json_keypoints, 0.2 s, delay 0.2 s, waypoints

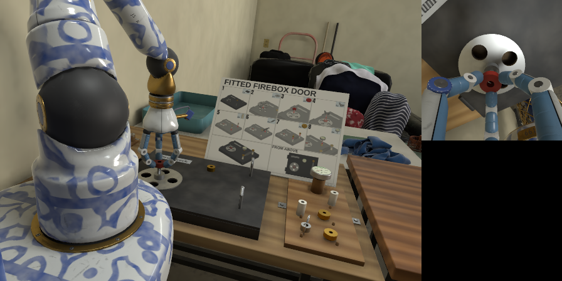R 387 36 75, 0 1 -100, -89 -46 -1, 25, tips 0 -22 146, 17 9 146, -17 9 145. Camera -272 -256 414, 91 22 -35, 27 -96 9
{"arm": {"points": [387.0, 35.3, 194.7, 407.3, 46.2, 74.8, 367.7, 25.6, 74.6], "thumb": [0.0, -22.1, 146.1], "index": [17.4, 9.3, 145.5], "middle": [-16.8, 9.0, 145.5]}}

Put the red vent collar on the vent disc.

{"arm": {"points": [386.5, 34.4, 192.5, 400.6, 42.0, 72.6, 373.6, 28.1, 72.4], "thumb": [0.0, -9.5, 141.0], "index": [6.4, -1.7, 139.5], "middle": [-5.4, -0.3, 138.6]}}
